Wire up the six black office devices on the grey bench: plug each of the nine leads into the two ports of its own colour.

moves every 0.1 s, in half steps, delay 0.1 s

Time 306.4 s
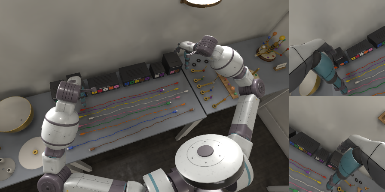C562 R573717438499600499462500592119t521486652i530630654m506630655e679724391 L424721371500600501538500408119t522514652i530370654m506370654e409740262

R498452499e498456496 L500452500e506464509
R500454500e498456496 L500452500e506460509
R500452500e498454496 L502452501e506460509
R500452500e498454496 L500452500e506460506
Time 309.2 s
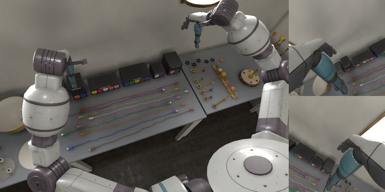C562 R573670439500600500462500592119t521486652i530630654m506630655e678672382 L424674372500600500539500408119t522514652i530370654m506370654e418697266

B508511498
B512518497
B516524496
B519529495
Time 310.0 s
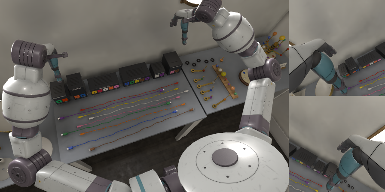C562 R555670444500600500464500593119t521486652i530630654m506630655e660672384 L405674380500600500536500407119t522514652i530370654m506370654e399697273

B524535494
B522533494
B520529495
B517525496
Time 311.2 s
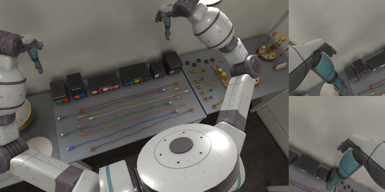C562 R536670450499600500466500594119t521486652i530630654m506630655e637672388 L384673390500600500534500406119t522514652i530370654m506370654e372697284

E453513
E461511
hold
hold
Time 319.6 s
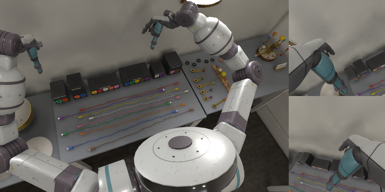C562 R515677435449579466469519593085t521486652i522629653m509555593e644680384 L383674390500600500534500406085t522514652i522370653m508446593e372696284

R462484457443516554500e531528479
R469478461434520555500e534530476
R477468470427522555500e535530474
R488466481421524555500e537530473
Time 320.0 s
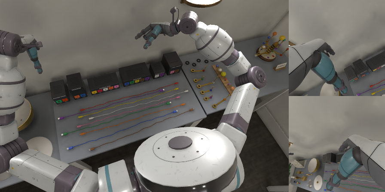C562 R506671425422537450468546583085t521486652i522629653m509555593e650685380 L383674390500600501534500406085t522514652i522370653m508446593e372696284

R498460495417526555500e538530471
R509460510411528553500e539528469
R521460524405528553500e537526467
R534472542398528553500e538524465
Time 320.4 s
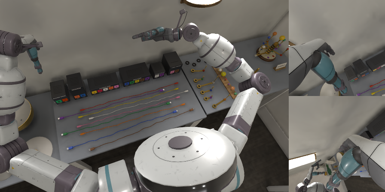C562 R505661426410476462458574553085t521486652i522629653m509555593e657691375 L383674390500600500534500406085t522514652i522370653m508446593e372697284

R544486556396530552500e538522465
R556504571393532551500e539524463
R566524578391532550500e537520462
R574544584388532552500e537514462
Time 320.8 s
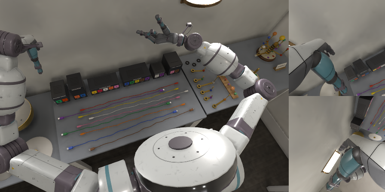C562 R516657440425436516436576505085t521486652i522629653m509555593e664695368 L383674390501600500534500406085t522514652i522370653m508446593e372697284

R583570583389534550500
R590596576389536550500
R594608565391538550500
R596630551391540550500
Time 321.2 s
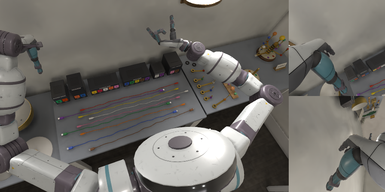C562 R535673460459453578411539476085t521486652i522629653m509555593e672697360 L383674390500600500534500406085t522514652i522370653m508446593e372697285

R598642535393542549500
R593644514399544547500e530492464
R588642497405546545500e527488467
R583636481413546541500
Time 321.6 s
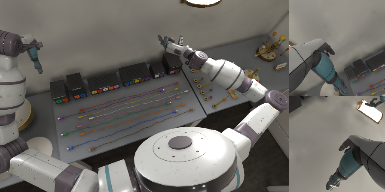C562 R556704466493515599401491494085t521486652i522629653m509555593e678698352 L383674390500600500534500406085t522514652i522370653m508446593e372697285

R579628469420548540500
R574618458426548535500
R567606449433548533500
R561594443439548529500
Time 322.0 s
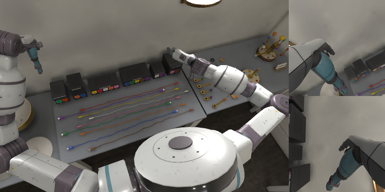C562 R572733458511566575411472537085t521486652i522629653m509555593e683696345 L383674390500600500534500406085t522514652i522370653m508446593e372697284

R555584441444548525500
R551574440450546521500
R547566440455542518500
R542558443459540515500
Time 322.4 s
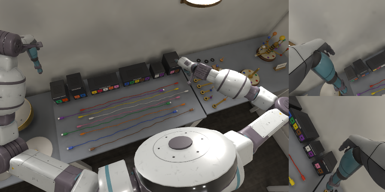C562 R584751444516590540435479573085t521486652i522629653m509555593e687694340 L383674390500600500534500406085t522514652i522370653m508446593e372697284

R537550445464538513500
R531540449469534508500
R527532454473530505500
R523528459477526505500
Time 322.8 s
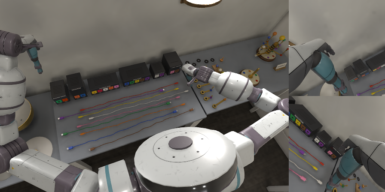C562 R591761432514598512457495590085t521486652i522629653m509555593e689692337 L383674390500600500534500406085t522514652i522370653m508446593e372697284

R520522467482522504500
R516516474484516503500
R511510481489512500500
R506508489494506500500
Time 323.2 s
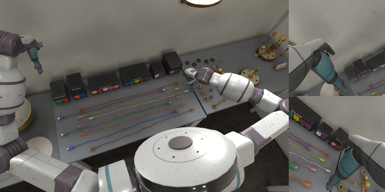C562 R595766425512599498471506595085t521486652i522629653m509555593e690690336 L383674390500600500534500406085t522514652i522370653m508446593e372697284

R501504496
hold
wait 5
R498500499500502500500
hold
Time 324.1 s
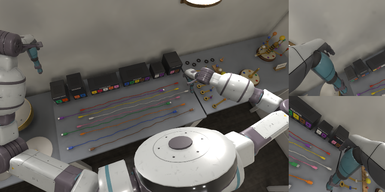C562 R595766424512599496472507596085t521486652i522629653m509555593e690690335 L383674390500600500534500406085t522514652i522370653m508446593e372697284

hold
hold
R501504504t500503501i499489502 L503514499t500497501i500511502
R499508508t500507501i500486502 L505530498t500493501i500514502
R497514509t500510501i500485501 L508552496t500490501i500515501
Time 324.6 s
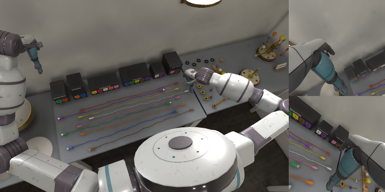C562 R595766424512599496473507596084t521487652i522627653m509555593e689691336 L383674390500600500534500406084t522513652i522373653m508446593e372697284

R496514511t500511500i500488500 L508562494497498501500t500489500i500512500
R498518512t500510500i500489500 L511578493t500490500i500511500
R497520514t500510500i500489495 L513584492497498501500t500490500i500511496
R497524516t500511500i501489490 L515592493t500489500i501511490
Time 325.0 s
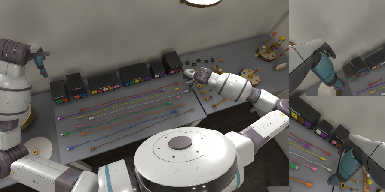C562 R595769426512599496473507596061t522500653i522609654m509555593e688693337 L385687389500600499535499406062t522500653i522391654m508446593e371703279

R495524520t500510499i502490485 L515592493497500501500t500490499i502510485
R495528521500498500500t500510494i502491486 L515594493497500501500t500490494i502509485
R493530525t501511486i502491491 L513592492497498501500t501489486i502509491
R493534525t502511482i502491496 L513592492t502489482i502509496e499526461
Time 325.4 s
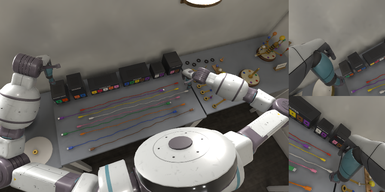C562 R594775430512599496473508596041t522513652i524594639m509555593e686697340 L388706387498600498535498406041t522487652i524406639m508446593e371711271

R495534526t502509486i502491499 L515592493497498501500t501491486i501510499
R493534525t501508493i501490500 L516592491t501492493i501510500
R495534526t500509498i500495500 L515590493497498501500t500491498i500505500
R493536525t500509499i500495500 L513592492t501491499i501505500
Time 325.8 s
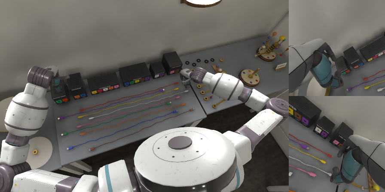C562 R593782435512599495473508596023t524525634i526582636m509555593e683703343 L391725386497600496537497407022t524475634i526418636m508446593e371717263

R493536525i500496500 L515594493
R493534525t500506500 L516592491497500501500t500494500i500503500
R494534523t500505500i500499500 L515592493t500495500i500501500
R495534526t500503498i501494497m500500499 L515592493497498501500t500498498i501506497m500500498
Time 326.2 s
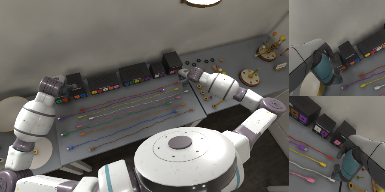C562 R591789441512599495472508596010t524535633i526577636m509555593e680708347 L394744384497600494537496407011t524466633i526423636m508446593e373723258

R495536526t500498500i500500499m499500500 L515594495t500502500i500501500m500501500e509524482
R493532525t500501500i500501500 L514592496499498502500t499500500m500500501
R494532523t500501500i500500501 L511592498499498502500t500497501m500500501
R494530523t501510496i501491496m500500497 L513594498497498501500t500499500i500501500
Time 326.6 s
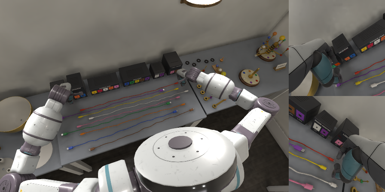C562 R590796446512599495472508596008t524536633i527575634m508555593e676714350 L397763383496600493539495408008t524464633i527425635m509446593e375729254

R495528521t500501500i500501500m501500500e485512514 L510592501t501491496i502508496m500500497
R495524520t500501501 L511592506499500502500t500498500i500499500m500499500
R497520516m500500502 L510592508499498504500m500500501
R497520514 L510590508
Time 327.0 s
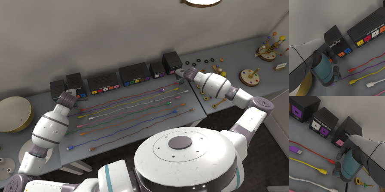C562 R589802451512599496473508596003t524541632i527574634m509555592e672717352 L399782383495599491539494408000t525458631i528429633m509446591e378736253

R497516514 L509584510
R496514511 L506572508499500502500e516524508
R497512508 L506560506
R500508506 L502542505499498502500
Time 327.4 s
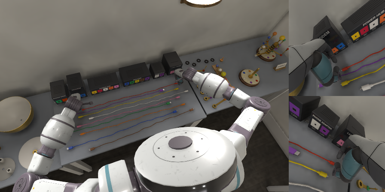C562 R588805453512599495473508596004t524540633i527576635m508555593e670720354 L401800385494599490540493409004t524460633i527424635m509446593e383744255

R500508506 L503532503
L501516503500500500500
R499502502500498500500
hold
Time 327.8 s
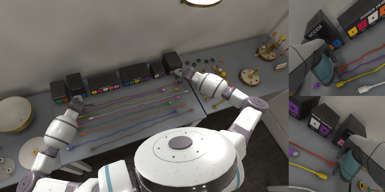C562 R588807454512599496473508596004t524540633i527576635m508555593e669721354 L401807385493599489541493409005t524460633i527424635m509446593e385746256

hold
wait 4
L498500499
hold
hold
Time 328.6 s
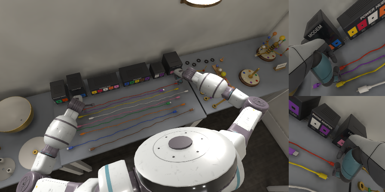C562 R588807454512599496472507596004t524540633i527576635m508555593e669720354 L401807385493599489541493409005t524460633i527424635m509446593e384746256

hold
R484510492 L506508502
R469522487500502500500 L511518504
R457534483 L517530506
R462538487 L516532508
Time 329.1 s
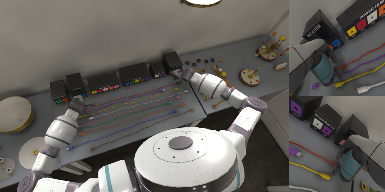C562 R585809453512599496472508596004t524540633i527576635m508555593e668722355 L402808386493599489541493409005t524460633i527424635m509446593e385747256

R483534494502500501500 L513534505
R506528502 L506530502
R523516508 L501524498
R527510507 L501518498
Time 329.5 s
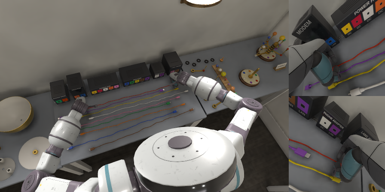C562 R581816452512599496473507596004t524540633i527576635m508555593e665727355 L405815387494599489541493409005t524460633i527424635m509446593e388751257

R521504505 L500512500
hold
R502504501i499500501
hold
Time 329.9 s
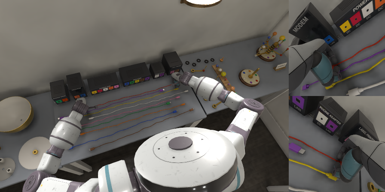C562 R585817453511599497473506596004t524540633i527576634m508555593e666726354 L405817386493599489541493409004t524460633i527424635m509446593e388752257

Rt500503500 Lt500498500i500501501
R500504500t500505500i500497501 L500504500t500495500i500504501
R500506500t500505500i500496501
Rt500504500 Lt500496500i501505500
Rt500503500i501496501 Lt500497500i501505500
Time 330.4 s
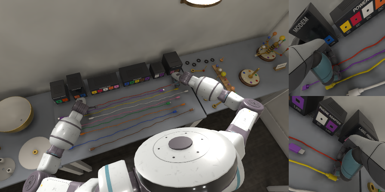C562 R585817453511599497473506596000t524544633i527574635m508555593e666726354 L405817387493599490541493409000t524456633i527427635m509446593e388752257

Rt500503500i501496501 Lt500497500i501505500
Rt500498500i501496501 Lt500497500i500504501
Ri500498500 Lt500500499i500501500
Rt500503498i500498498m500500499 Lt500497498i500503498m500500498
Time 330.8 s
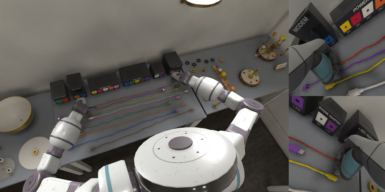C562 R585817453511599497473506596000t524547633i528569635m508555593e666726354 L405817387493599490541493409000t524453634i528432635m509446593e388752257

Rt500504498m500500497 Lt500496498i500504498m500500496
Ri500498499m500500496 L500504500
Rt500504499m500500496 Lt501495498m500500496
R498502499t501504499 Li501505498m500500497
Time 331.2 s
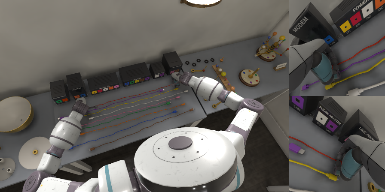C562 R585817453511599497473506596000t524547632i528569634m508555590e666726354 L405818387493599490541493409000t524453633i527432635m509446590e388752257

R489492496498498499500i501496499m500500497 L498490499497502501500t501495498m500500497
R476476491498492499500t501505498 L496474501498508499500
R455456488500486500500t501505498i501495498m500500498 L491454501500514500500t501494497i501506497m500500498
R438446482500482500500t501506497i501494497m500500497e495484515 L487446500501520498500t501493497i501507496m500500498
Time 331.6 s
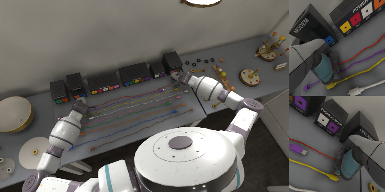C562 R583815452512599496471507595000t524548632i528569635m508555587e666726355 L404816387493599489539492408000t524452633i528432635m509446586e388751257

R416458472499476502500t501505498i501495497m500500496 L484458498501526498500m500500497
R401476469497470501500t501506498i501494497 L481478500501530498500t501495498i501505497m500500496e474460489
R391494466498468499500t500503499i500497498m500500497 L478492501499532497500t501497499i501503498m500500498
R389496467498468499500t500502500i500497499m500500499 L478496501499534497500m500500501
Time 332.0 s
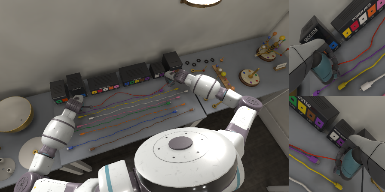C562 R567807447511599498455507589000t524549632i528568635m509555583e663725358 L401807387492599491522493403000t524452633i527433635m509445583e382743255

R389500465497468501500m500500501 L479498499499534497500m500500503
R389496465497468501500t501502499m500500502e450520533 L477496498501534498500m500500504
R389496465499466502500t501503499m500500502e445516536 L479496499501534498500
R387496464499466502500e441518534 L480500497499534497500m500500502
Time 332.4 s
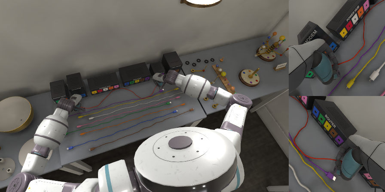C562 R544806440512599500436508576000t524548633i527569636m509555583e653730365 L397806387490599492498492400000t524452633i528432635m509446585e379737254

R389498467497468501500e435520532 L479498499499534497500
R389500465497468501500e431518533 L479498499499534497500m500500501
R389500465497468501500 L479498499501534498500
R389496465499466502500m500500501 L479496499501534498500
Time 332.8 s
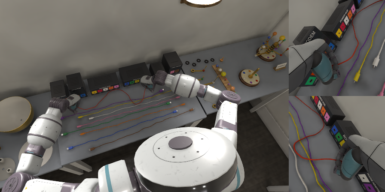C562 R521806433511599502420508559000t524548633i527569636m509555584e640734372 L393806387490599494473492404000t524452633i528432635m509446587e377733254

R389498465497466501500 L480498497499534497500
R389496465497468501500 L481496500498534499500
R389496465499468502500e415506531 L479498499498534499500
R389498465500468500500 L479500499498534499500
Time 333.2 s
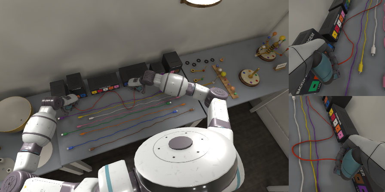C562 R498805426510599503408508538000t524548633i527569636m509555584e623737378 L388805386489599497451492413000t524452633i528432635m509446587e376732256

R391496467500466500500 L479498499499534497500
R389496465497466501500m500500501 L479496499501534498500
R389498465497468501500 L477498498500534500500
R389496465499468502500m500500502e397498514 L479496499498532499500
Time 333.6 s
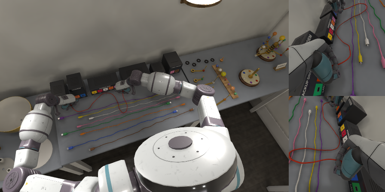C562 R475804419509599505401508515000t524548633i527569636m509555585e604738383 L384805386490599499431492428000t524452633i528432635m509446587e377732261

R389498465499468502500e394494511 L478498501498532499500
R392498468499468502500 L477504500498532499500
R404508477500470500500m500500501 L471514503498528499500
R420520486500472500500 L468522506498522499500
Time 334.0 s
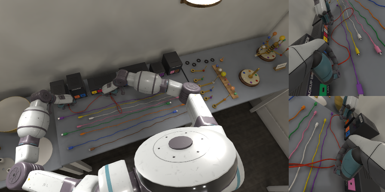C562 R452804412507600506401507492000t524548633i527569636m509555586e582738386 L380804386490600501416492446000t524452633i528432635m509446587e378733267

R443526499499478502500i501496498 L470524506500516500500
R464524504499486502500 L478520507500512500500
R485514505500492500500t501504498i501495497 L486510504499506502500
Lm500500499
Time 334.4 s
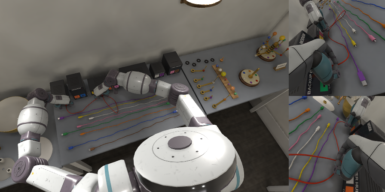C562 R439808411506600506403507476000t524548633i528569636m509555587e566739384 L374809387491600502410493457000t524452633i528432635m509446587e381734274

Rt501505498i501494497m500500498 Lm500500498
R500500500t501506498m500500496
L499500502
R495498509m500500496 L497500509
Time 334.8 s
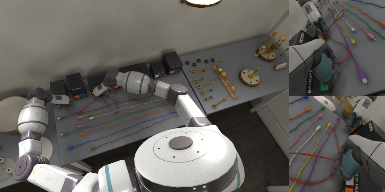C562 R438809411506600506404507475000t524549633i528569636m509555585e565739383 L373809387491600502409492458000t524452633i528432635m509446586e381734275

R491494518498500499500i501493496m500500496 L495500520
R492494523 L495500521
R493498521t501506497m500501497 L496500518
R492500516 L495500513
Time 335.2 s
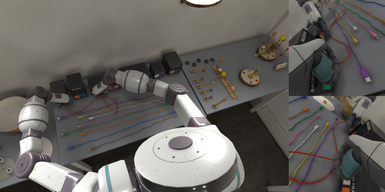C562 R437808414506600506404507474000t524549633i527569636m509555580e562738383 L372809390491600502410492458000t524452633i528432635m509446585e382734278

R492498512 L495498513
R495498509 L497498509
Rt501508496i502491495 L500500506
Rt501509495i502490494
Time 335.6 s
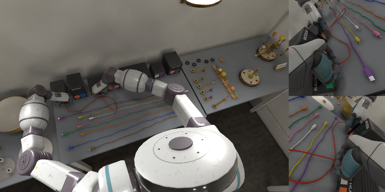C562 R436808415506600505404507474000t525549633i527569636m509556579e560737383 L372809392491600502410492458000t524452633i528432635m509446585e383734281

R499500508t501511494i502489493
Rt501512494i502488493 Lm500500501
Rt501513493i502487492
R497498508506500502500 L500500506504502501500m500500502e496494499
